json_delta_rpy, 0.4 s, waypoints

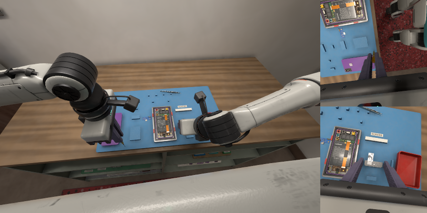R 365 -162 35, 48 -2 -88, -4 -100 0, 66. L 314 108 113, 0 0 -100, -100 5 0, 10. Base. Head -8 54. Camera 141 -10 507, 58 -8 -81, -13 -99 0

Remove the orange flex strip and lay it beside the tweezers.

{"right": {"position": {"x": 12.4, "y": 28.1, "z": 25.7}, "rotation": {"roll": 0.3, "pitch": 9.2, "yaw": 0.0}}, "left": {"position": {"x": -0.7, "y": 0.6, "z": -5.0}, "rotation": {"roll": 0.1, "pitch": 0.3, "yaw": 0.2}, "grip": 0.00}, "head": {"pan": -0.1, "tilt": 0.0}}
